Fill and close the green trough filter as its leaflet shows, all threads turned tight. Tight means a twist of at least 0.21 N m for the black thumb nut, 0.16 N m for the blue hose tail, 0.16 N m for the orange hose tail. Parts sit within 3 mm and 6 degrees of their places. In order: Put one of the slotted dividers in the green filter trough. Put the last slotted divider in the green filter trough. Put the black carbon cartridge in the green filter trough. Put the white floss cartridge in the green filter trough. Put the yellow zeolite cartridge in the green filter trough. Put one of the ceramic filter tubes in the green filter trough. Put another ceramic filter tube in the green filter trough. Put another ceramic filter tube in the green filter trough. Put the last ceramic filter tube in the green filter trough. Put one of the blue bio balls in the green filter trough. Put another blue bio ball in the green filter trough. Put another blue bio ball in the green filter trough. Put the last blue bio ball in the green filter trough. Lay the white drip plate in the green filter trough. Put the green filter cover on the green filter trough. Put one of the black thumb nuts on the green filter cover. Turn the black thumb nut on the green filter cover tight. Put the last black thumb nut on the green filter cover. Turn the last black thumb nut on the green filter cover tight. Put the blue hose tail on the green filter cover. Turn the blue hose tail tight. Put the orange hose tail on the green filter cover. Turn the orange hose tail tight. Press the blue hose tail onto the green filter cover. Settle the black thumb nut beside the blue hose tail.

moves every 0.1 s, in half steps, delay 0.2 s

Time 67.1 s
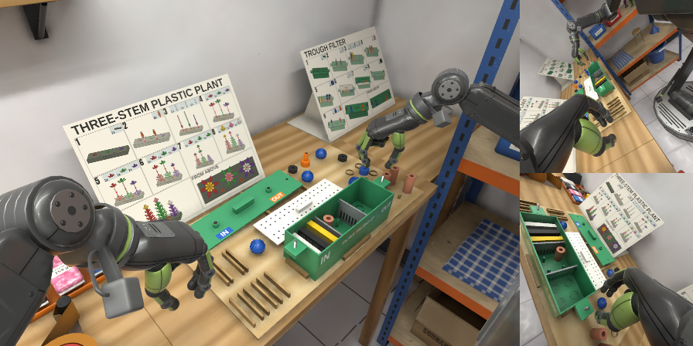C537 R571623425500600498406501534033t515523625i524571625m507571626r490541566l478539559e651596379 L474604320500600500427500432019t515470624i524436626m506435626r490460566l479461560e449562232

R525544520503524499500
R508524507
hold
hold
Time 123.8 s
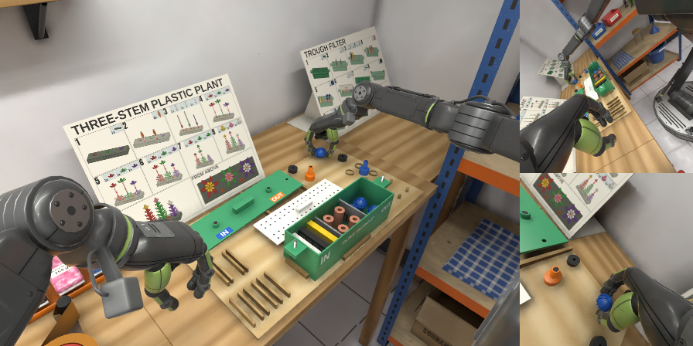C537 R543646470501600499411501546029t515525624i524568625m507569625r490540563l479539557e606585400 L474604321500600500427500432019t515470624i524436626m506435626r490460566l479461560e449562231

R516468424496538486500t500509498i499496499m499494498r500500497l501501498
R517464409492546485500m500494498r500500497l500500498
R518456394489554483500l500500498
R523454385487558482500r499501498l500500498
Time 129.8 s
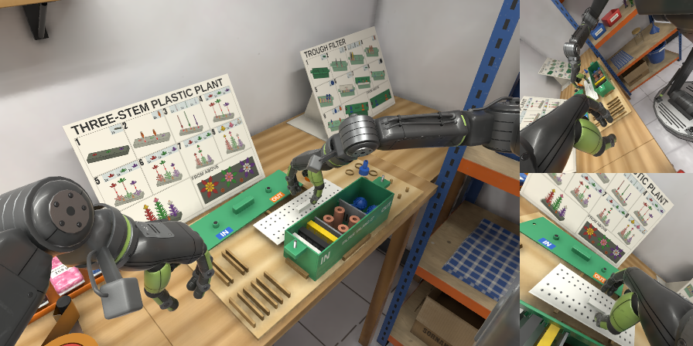C537 R524637409501600499431501573038t515520624i524573626m506573626r490540566l479539560e619585399 L474604320500600500427500432019t515470624i524436626m506435626r490460566l479461560e449562232

R502532501t500504499i500497499m500497499
R501516498t500502500i500499500m500499500
hold
R503498499i500501500m500501500
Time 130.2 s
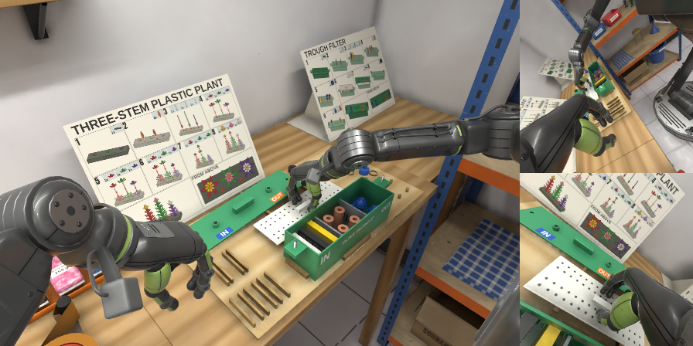C537 R525645410501600498431502573026t515526624i524567625m506568625r490540566l479539560e619588398 L474604320500600500427500432019t515470624i524436626m506435626r490460566l479461560e449562232

hold
Rt500506500i500495500m500495500
Ri500496500m500495500
Rt500507499i500495500m500495500
Rt500507499i500495500m500495500
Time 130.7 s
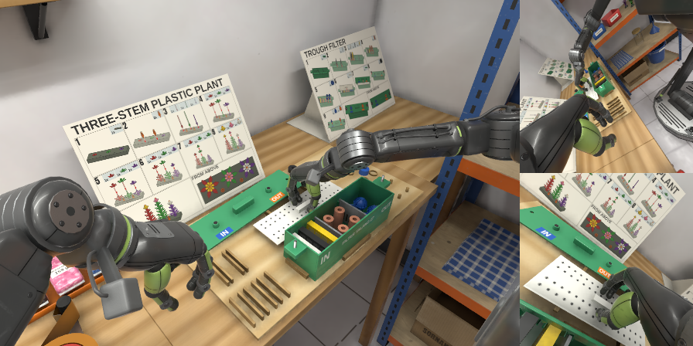C537 R525645410501600498431502573022t515528625i524565625m506566625r490540566l479539560e619588398 L474604320500600500427500432019t515470624i524436626m506435626r490460566l479461560e449562232

Rm500495500
Rt500499500i500495500m500495500
Ri500495500m500495500
Rm500500499
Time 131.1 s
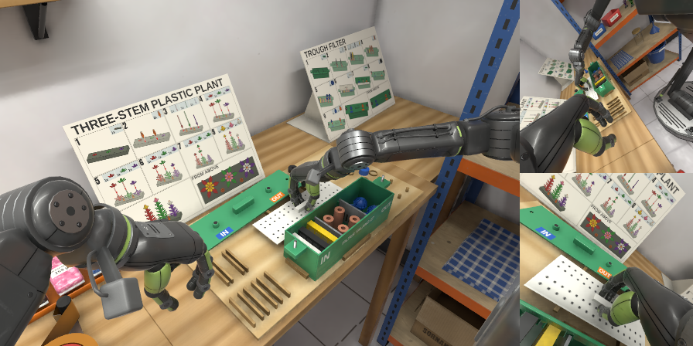C537 R525645410501600498431502573011t515534624i524560626m506560626r490540566l479539560e619588398 L474604320500600500427500432019t515470624i524436626m506435626r490460566l479461560e449562232

Rt501510497i499498499m500498498l500500499
Rt502520494i498496498m500494497r500500497l500500497
R501494498t502525491i498493496m499491496
R501464498t502521492i498491496r500500497e503480506
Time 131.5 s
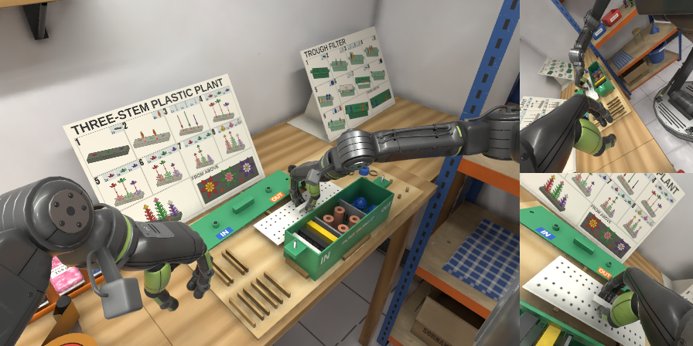C537 R525645410501600498431502573009t515533624i524557625m506557624r490540566l479539559e619588398 L474604320500600500427500432019t515470624i524436626m506435626r490460566l479461560e449562232

R503430499m499489495r500500497l501501498e503466511
R509398491t502519493i498489496l501501498e509458512
R521392477500498500500r500500497l501501498e516460509
R536430463r500500497l500500498e529472502
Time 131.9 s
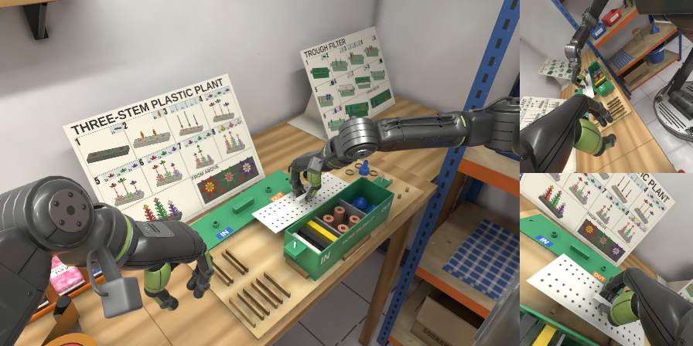C537 R525636410501600499431501573007t515536624i523558625m506558625r490540562l479540556e619585399 L474604320500600500427500432019t515470624i524436626m506435626r490460566l479461560e449562232

R543480455e534488496
R530502469498500499500i499490496r500501497l500500498
hold
hold
